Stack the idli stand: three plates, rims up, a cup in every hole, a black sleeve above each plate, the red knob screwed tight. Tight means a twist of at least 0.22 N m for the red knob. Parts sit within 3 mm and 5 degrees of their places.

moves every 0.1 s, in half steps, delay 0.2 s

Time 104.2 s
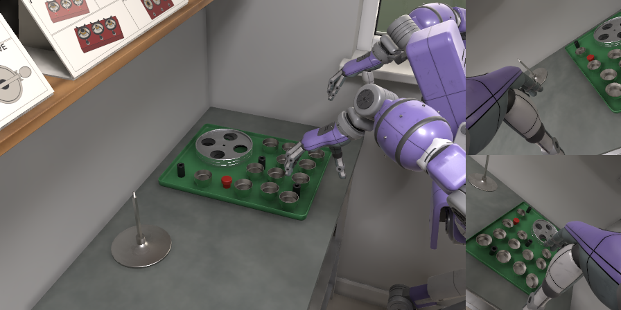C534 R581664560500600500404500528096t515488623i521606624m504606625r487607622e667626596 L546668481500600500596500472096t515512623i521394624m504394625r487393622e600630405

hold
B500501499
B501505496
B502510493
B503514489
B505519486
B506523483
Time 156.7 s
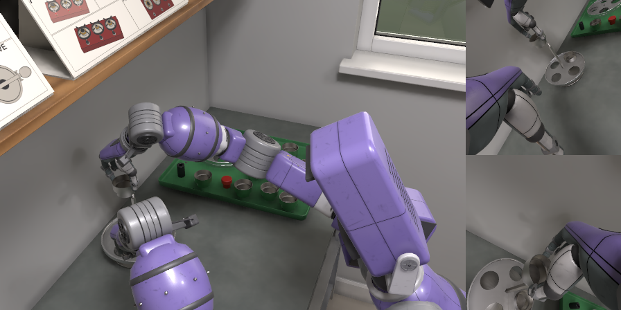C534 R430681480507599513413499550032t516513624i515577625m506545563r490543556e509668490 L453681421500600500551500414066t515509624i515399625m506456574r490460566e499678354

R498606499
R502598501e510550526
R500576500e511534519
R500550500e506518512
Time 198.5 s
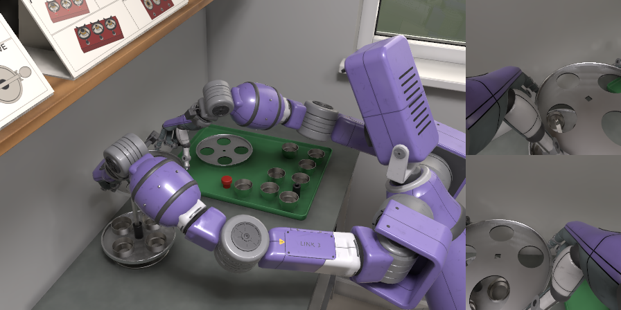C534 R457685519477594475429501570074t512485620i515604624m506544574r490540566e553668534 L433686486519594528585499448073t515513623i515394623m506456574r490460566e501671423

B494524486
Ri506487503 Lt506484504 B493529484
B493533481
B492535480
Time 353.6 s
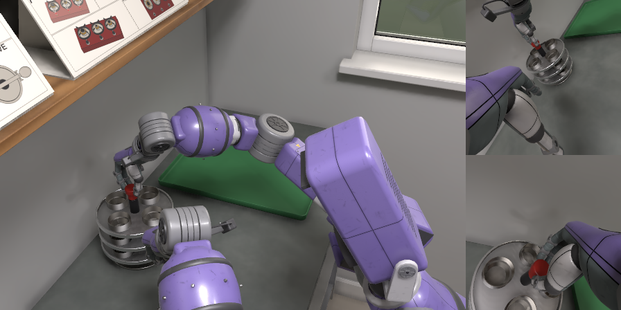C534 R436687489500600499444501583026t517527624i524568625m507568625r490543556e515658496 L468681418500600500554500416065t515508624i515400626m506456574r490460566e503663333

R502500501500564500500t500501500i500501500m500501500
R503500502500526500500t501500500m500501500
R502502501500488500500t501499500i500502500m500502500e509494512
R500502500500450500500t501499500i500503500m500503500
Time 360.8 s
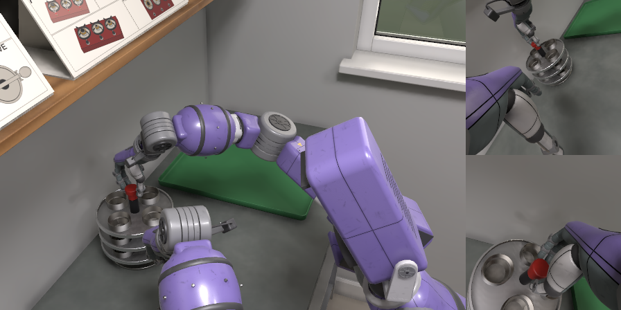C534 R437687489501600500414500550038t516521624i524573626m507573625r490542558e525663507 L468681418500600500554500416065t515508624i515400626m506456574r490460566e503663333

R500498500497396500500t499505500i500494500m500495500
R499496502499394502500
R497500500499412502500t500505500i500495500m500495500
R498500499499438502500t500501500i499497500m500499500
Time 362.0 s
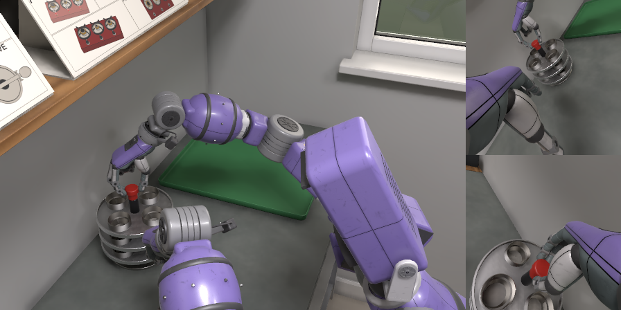C534 R437687489500600499400500500027t515527624i524569625m506570625r490541562e527665510 L468681418500600500554500416065t515508624i515400626m506456574r490460566e503663333

R500500503502608501500t500512497i499491498m500492498
R502498501500608500500m500493498r500501497
R502498501500606500500e441474426
R502500501500606500500t499511498i499493499m500495499r500501498
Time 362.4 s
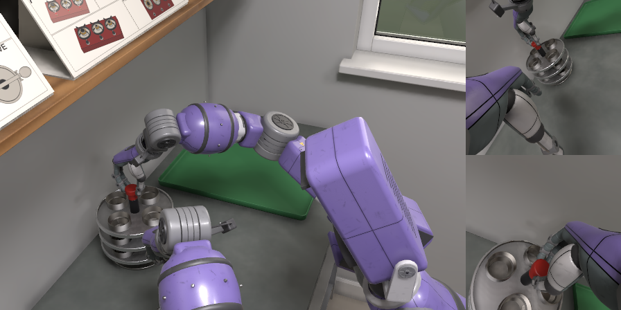C534 R436687489500600500429500570026t516527624i524568625m506568625r490542558e519659501 L468681418500600500554500416065t515508624i515400626m506456574r490460566e503663333

R502498501501588498500t500505499i500497500m500498500r500501500
R503500500501560498500t500501500i500501500m500501500r500500501
R504500501500524500500t500500499i500502500m500501500r500499502
R502500501500488500500t500499500i499502500m500502500
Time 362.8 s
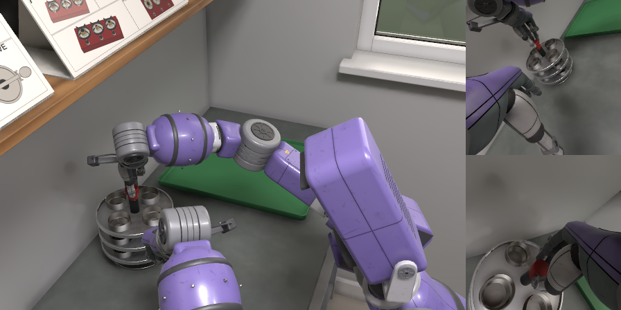C534 R436687489500600500490500600027t515526624i525567626m506568625r490543557e508657485 L468681418500600500554500416065t515508624i515400626m506456574r490460566e503663333

R499500502500450500500t500499500i500502500m500503500e533498549
R500500500500418500500t500498500i500503500m500504500
R502500501500400500500t500497500i500503500e563512585
R500502500498396499500
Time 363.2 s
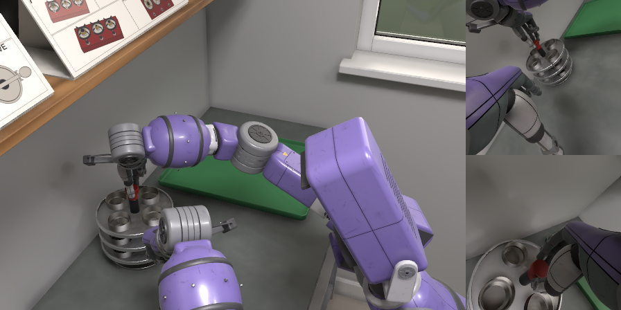C534 R436687489500600500473500596032t516523624i524570626m506570625r490542558e514657493 L468681418500600500554501416065t515508624i515400626m506456574r490460566e503663333

R500500500497392500500i500502500m500501500r500499504e561522568
R501500498497392500500t500499500m500501500r500499505
R501498498499390502500i500501500r500499506
R498500499499394502500t500501500i500498500r500500505
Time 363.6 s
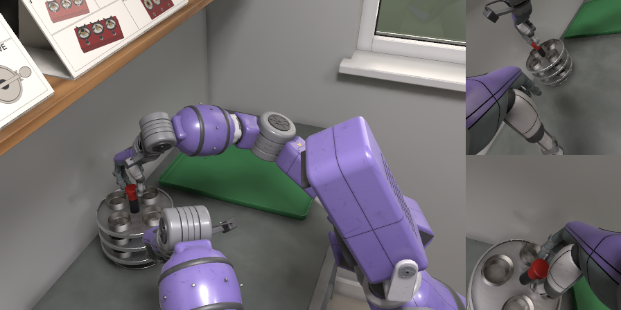C534 R437687489501600500414500550037t516521624i524573626m506573625r490541560e525662507 L468681418500600500554500416065t515508624i515400626m506456574r490460566e503663333

R499498502499394502500t500505500i500494500m500495500
R499498502499396502500
R499500502499412502500i500495500e474506482
R498500499499438502500t499500500i499498499m500499500
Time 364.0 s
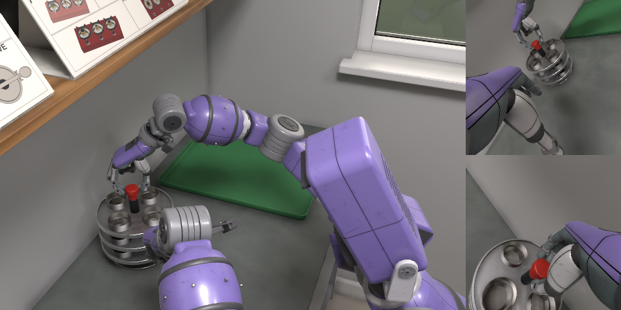C534 R437687489500600500403500475032t516523624i524571626m506571625r490541566e526667510 L468681418500600500554500416065t515508624i515400626m506456574r490460566e503663333

R501500498500466500500t500504499i499496499m500498499r500500499
Rt500509498i499494499m500496499r500500497
Rt501513497i499494499m500494498
R500500500500500500500t500509498m500495499r500500497
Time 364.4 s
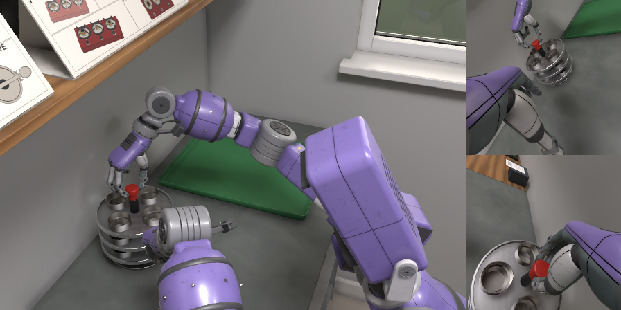C534 R437687489500600500421500439027t516526624i524568625m506569625r490541565e521667506 L468681418500600500554500416065t515508624i515400626m506456574r490460566e503663333

Rt500510497i499493498m500494498r500500497
hold
R500500500500510500500r500500497
R502500501500526500500t500511498r500501497
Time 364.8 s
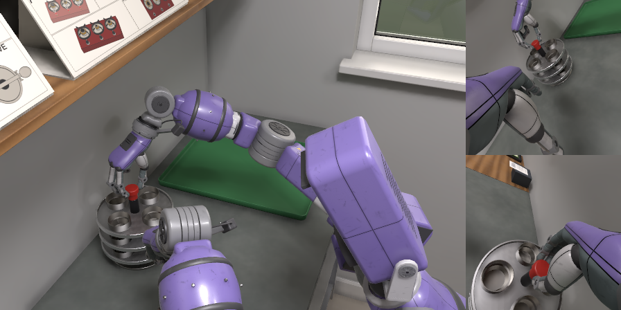C534 R436687489500600500421500439026t516527624i524567625m506569625r490541562e521667506 L468681418500600500554500416065t515508624i515400626m506456574r490460566e503663333

R500500503500552500500
R500500503501582498500r500501497e534490522
R500500503500600500500t502513497m500493498
R500500503500604500500i499493499r500501498
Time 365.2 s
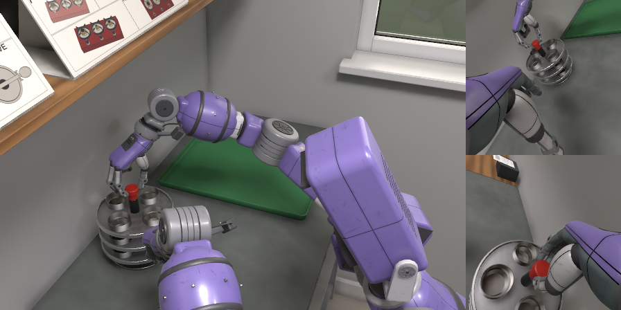C534 R436687489500600500407500464026t515527624i524567625m506569625r490542559e526666510 L468681418500600500554500416065t515508624i515400626m506456574r490460566e503663333

R500500503500606500500
R500500503500608500500t501512497i499492498r500501499
R500500503500606500500
R502500501500604500500t500510497i499493498m499494498
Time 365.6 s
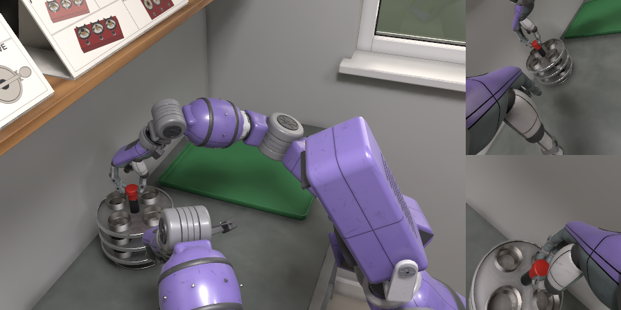C534 R436687489500600499408500539026t516527624i524567626m506569625r490543556e524662507 L468681418500600500554500416065t515508624i515400626m506456574r490460566e503663333

R502502501501604498500e444476428
R502500501501604498500t499509498i499495499m500496499
R502500501501588498500t500505499i499498499m500498499
R504500501500560500500t500501500i500501500m501501500e466490443
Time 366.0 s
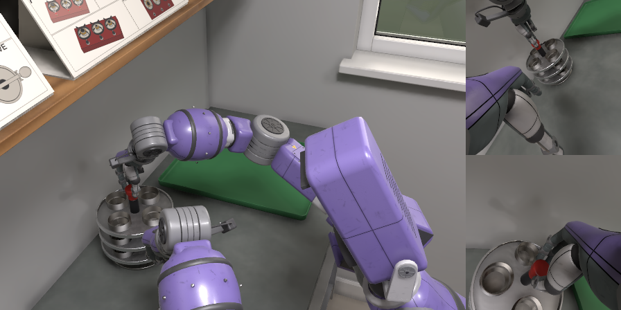C534 R436687489500600500461500592026t516526624i525567625m506567625r490543556e512658492 L468681418500600500554500416065t515508624i515400626m506456574r490460566e503663333

R504500501500526500500t501500500m500502500
R502500501500488500500t500499500i500502500m500502500
R499502502500450500500t499499500i500502500m500503500
R500502500500418500500t499497500i500503500m500504500
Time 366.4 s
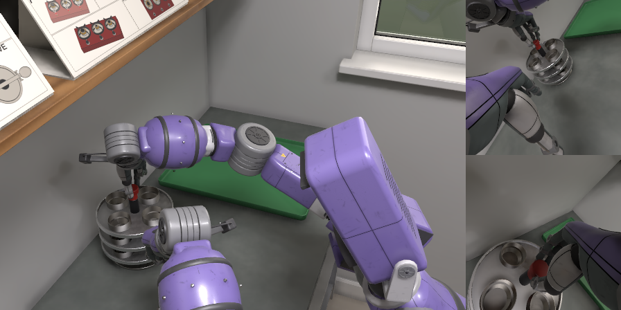C534 R437687489500600500495500600029t517524624i525568625m506569625r490543556e509657486 L468681418500600500554500416065t515508624i515400626m506456574r490460566e503663333

R500500500500400500500t498496500i499505500r500498504
R500500500498396499500t498496500r500497506e562516574
R501500498497394500500t499498500i499502500r500498508
R501500498497392500500m500501501
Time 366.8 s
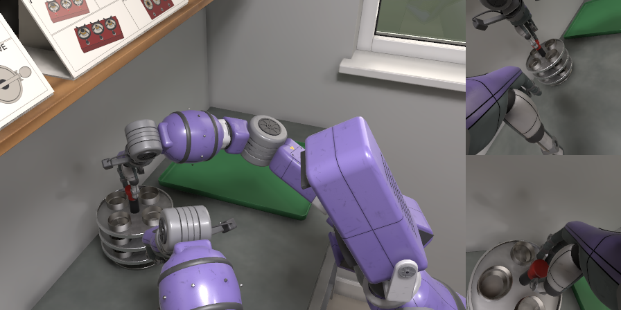C534 R437687489500600501440499580036t516521624i524573625m506573625r490542558e520659501 L468681418500600500554500416065t515508624i515400626m506456574r490460566e503663333

R500498500499394502500r500500504
R498498499499394502500t500501500
R498500499497392500500t500505500i500495500m500495500r500500502e504516508
R499500502497394500500m500494500
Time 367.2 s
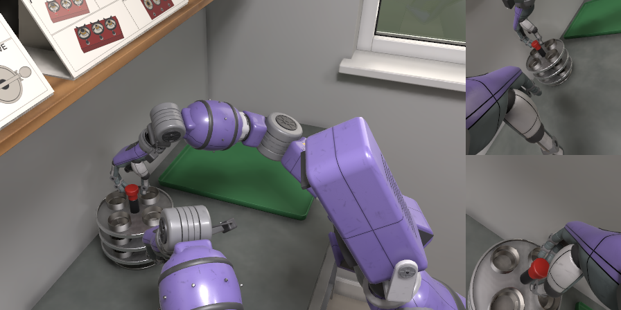C534 R437687489500600501400500504039t515520624i524574625m506574626r490540565e527666510 L468681418500600500554500416065t515508624i515400626m506456574r490460566e503663333

R499498502499412502500t500505500i500495500m500494500
R498500499499440502500t500501500i500499500m500499500
R500500497499476502500t500504499i499497499m500498498r500500499
R501500498500512500500t500509498i499496499m500496498r500500497
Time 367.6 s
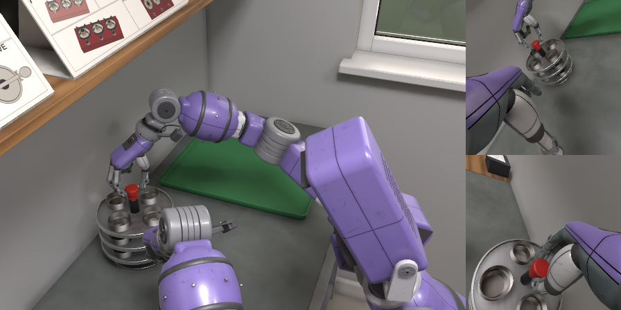C534 R436687489500600500415500447029t516525624i524570626m506569626r490540566e522667507 L468681418500600500554500416065t515508624i515400626m506456574r490460566e503663333

R502500501501550498500t501513497i499494499m500494498
R502500501501582498500t501509498i500496499r500500497
R502500501502600501500i500495499r500500497e525482514
R500500500502604501500t501509498i499494499m500493498
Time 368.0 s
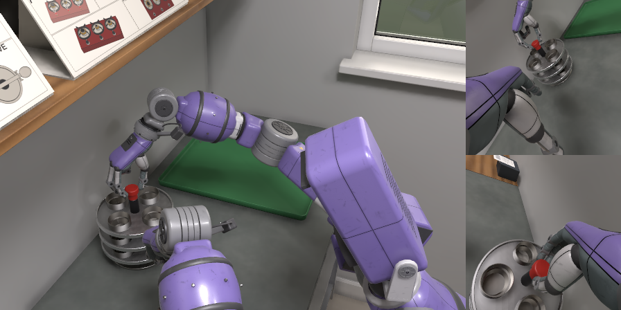C534 R437687489501600500407501463027t515527624i523568625m506569625r490540564e526667510 L468681418500600500554500416065t515508624i515400626m506456574r490460566e503663333

R500500500500606500500t502511498i499493499m500492498r500500497
R502500501500608500500t501511497i499493498r500501497e470470467
R502500501500606500500
R502500501500604500500r500501497
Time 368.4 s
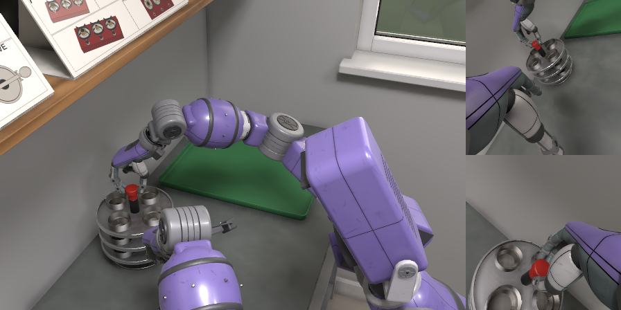C534 R436687489500600500408501539026t516527624i524568625m507569625r490541560e524662507 L468681418500600500554500416065t515508624i515400626m506456574r490460566e503663333

R500500503500606500500e443474427
R502498501501608498500r500501498
R503498500503588500500t500506499i499497500m500497499r500501500
R503500500502560501500t500501500i500501500m500501500r500500501
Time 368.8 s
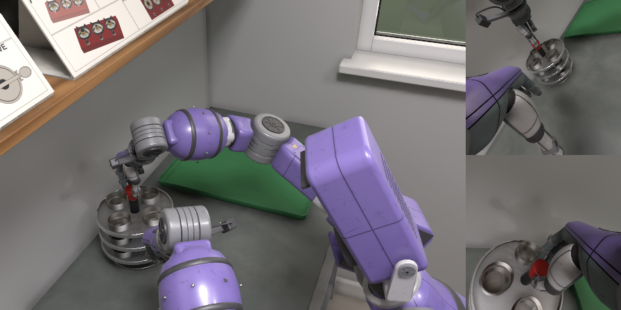C534 R436687489500600499462501592026t516526624i524567625m507567625r490542557e512657492 L468681418500600500554500416065t515508624i515400626m506456574r490460566e503663333

R503498500500524500500t500499500i500502500m500502500r500499502
R502500501500488500500t500499500i500502500m500502500
R499500502500450500500t500499500i500503500m500503500
R499500502500418500500t500497500i500503500m500504500e552502574
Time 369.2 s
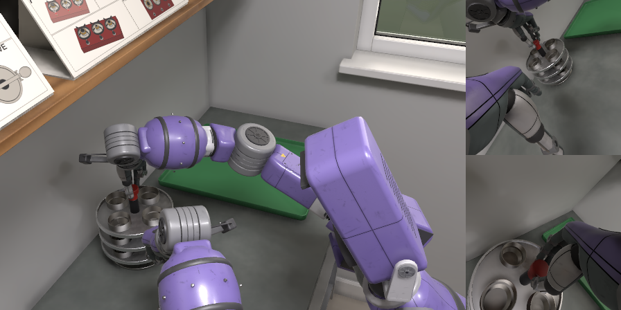C534 R437687489500600500495500600030t517524624i524569625m507569625r490542558e509657486 L468681418500600500554500416065t515508624i515400626m506456574r490460566e503663333

R502500501500400500500
R503500500498394499500t499497499
R501498498497392500500t499498500i500501500m500501500r500499502e559522567
R498500499499394502500r500499505
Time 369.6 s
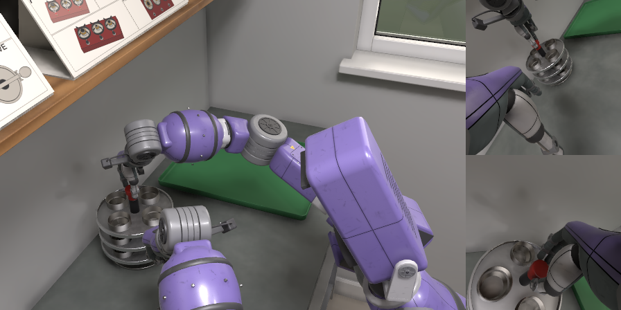C534 R437687489500600501439500579036t516522624i524572625m507573625r490541558e520660502 L468681418500600500554500416065t515508624i515400626m506456574r490460566e503663333

R500500500499394502500r500499506
R500500500499392502500m499499500r500500506
R499498502499394502500t499505500i500496500m499495500
R499498502499394502500
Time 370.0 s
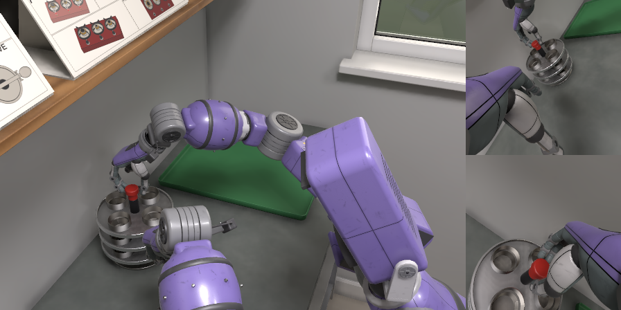C534 R437687489501600500401501514038t516520624i524573625m507573625r490540564e527665510 L468681418500600500554500416065t515508624i515400626m506456574r490460566e503663333

R498500499499412502500t500505500i500496500m500495500e472502481
R498500499499440502500t500500499i499500500m500499500
R500498500500468500500t500503499i499499500m500498499r500500499
R501500498500486500500t501509498i499497499m500496498r500500497
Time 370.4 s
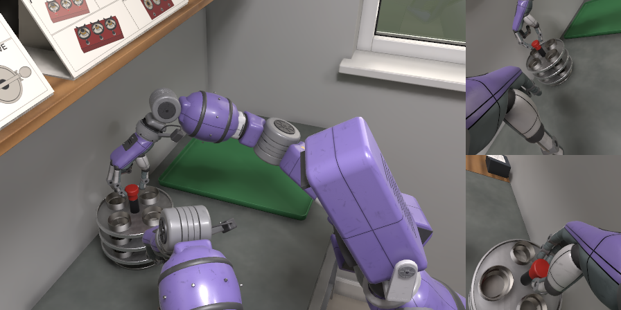C534 R436687489500600500417500444030t515525624i524569625m506569626r490540566e523667507 L468681418500600500554500416065t515508624i515400626m506456574r490460566e503663333

hold
Rt500504500i500498500m500497499r500500497
Rt500505499i500498500m500496499r500500497
R500500500500510500500t501507499i500497500m500495499
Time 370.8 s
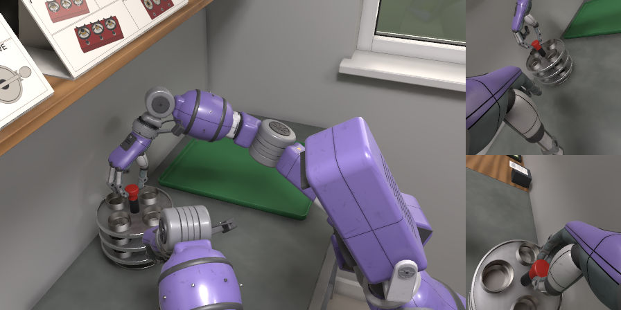C534 R437687489500600499421499439027t515527624i523569625m506569625r490540564e522667506 L468681418500600500554500416065t515508624i515400626m506456574r490460566e503663333

R500500500500524500500r500500497
R502500501501552498500t501509498i500496499m500494498r500501497
R500500500501582498500
R500500500500602500500t501509498i499495499m500493498r500501497
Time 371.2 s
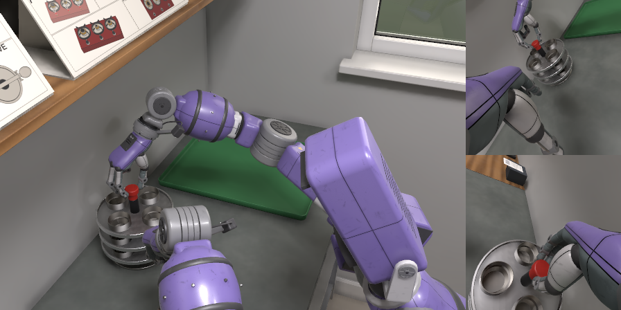C534 R436687489500600500414500449027t515527624i524568625m506569625r490541560e524667509 L468681418500600500554500416065t515508624i515400626m506456574r490460566e503663333

R500500500499604502500t502511498i499495499e508476499
R502500501499604502500t502512497i499494499m500492498r500501498
R502500501500606500500t502513497
R500500500500606500500i499493498m500491497r500501499e450484453
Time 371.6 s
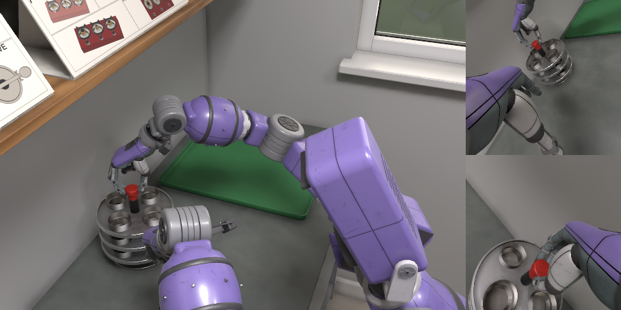C534 R437687489500600500402500519026t515527624i524568625m506569625r490542557e526663509 L468681418500600500554500416065t515508624i515400626m506456574r490460566e503663333

R499500502500608500500t500512497
R499502502500606500500t499510498i499494499m500493498e443474427
R502500501501606498500i499495499m500494498
R502500501503588500500t500505499i500498500m500497500
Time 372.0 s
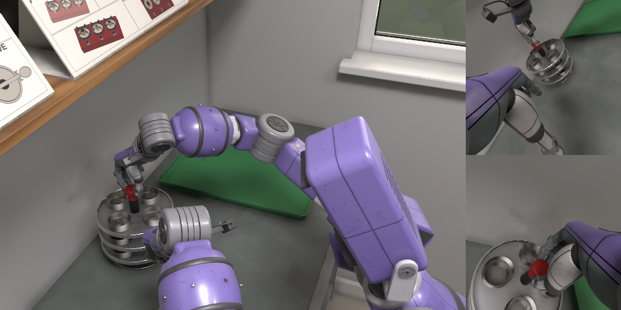C534 R436687489500600499444501583026t516527624i524568625m506568625r490543556e516659497 L468681418500600500554500416065t515508624i515400626m506456574r490460566e503663333

R502502501502560501500t500501500i500501500m500501500
R502502501500524500500t501500500m500502500
R502502501500488500500t501499500i500502500m500502500
R500502500500450500500t500499500i500503500m500503500
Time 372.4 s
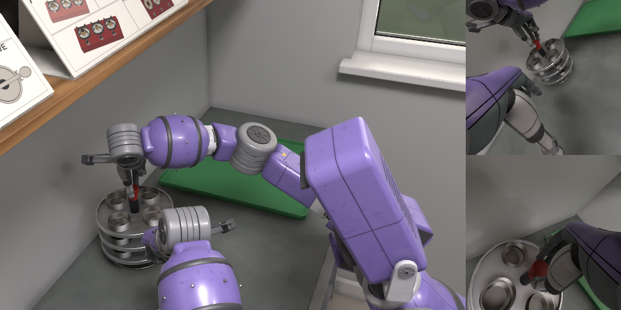C534 R436687489499600500497500600028t516525625i524568625m507568625r490543556e508658485 L468681418500600500554500416065t515508624i515400626m506456574r490460566e503663333

R500502503500418500500t500497500i500504500m500504500e553500575
R502500501500400500500t500496500m500504500
R501498498500394500500t500497499i500501500
R500498497500392500500r500499503
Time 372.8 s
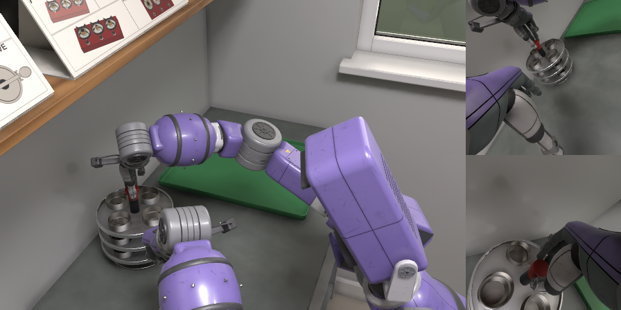C534 R436688489500600500456500590034t516523625i524572625m507572625r490543556e517658498 L468681418500600500554500416065t515508624i515400626m506456574r490460566e503663333

R500500500497392500500t499499500i500501500r500498506e549526554
R500500500497394500500r500497507
R500498500499394502500i499499500m500499500r500499508
R499498502499394502500t499505500i499495500m500494500
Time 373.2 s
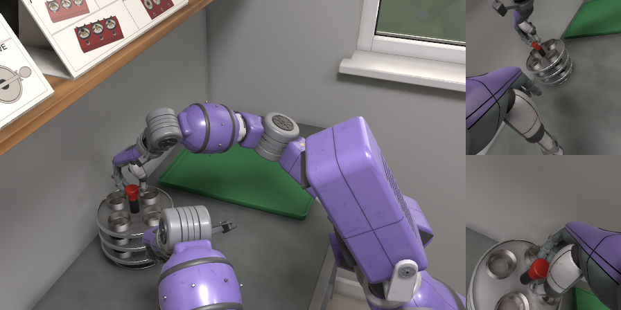C534 R437688489501600500405501532038t516520624i524573625m507574626r490541560e526664509 L468681418500600500554500416065t515508624i515400626m506456574r490460566e503663333

R499500502499394502500r500500503
R498500499499410502500t500505500i500495500m500494500
R500500497499438502500t500501500i500499500m500499500
R501500498500476500500t501504499i500498499m500497499r500500499e490494490
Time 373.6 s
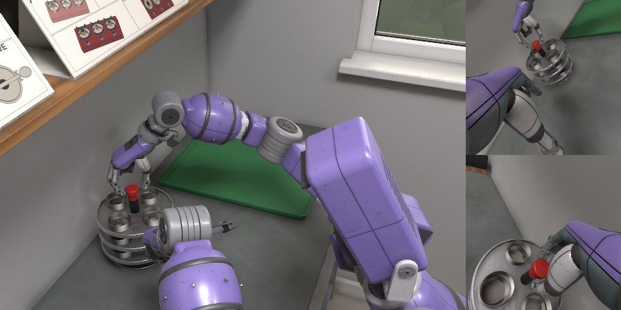C534 R436687489500600500409500458031t515524624i523570626m507570626r490540566e524668508 L468681418500600500554500416065t515508624i515400626m506456574r490460566e503663333

R502500501500510500500t501509498i500496499m500495498r500500497
R502498501501550498500t501513496i499494498m499493497
R502500501501582498500t501512497r500500497
R502500501500598500500t501512497i499493498m499491497r500500497
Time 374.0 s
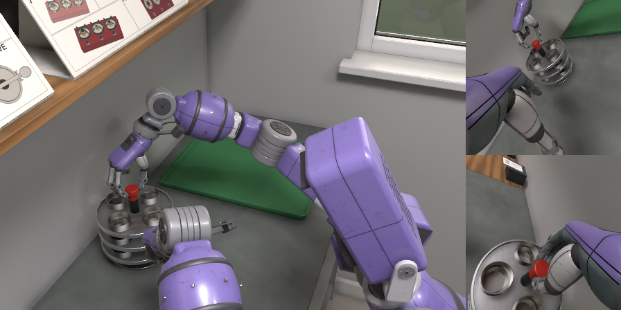C534 R436688489500600500410500456027t515527624i524568625m507569626r490540564e524667509 L468681418500600500554500416065t515508624i515400626m506456574r490460566e503663333

R502498501500604500500i499493499e508478499
R502500501502606501500r500500497
R502500501502606501500r500501497
R500498503500606500500e457468451
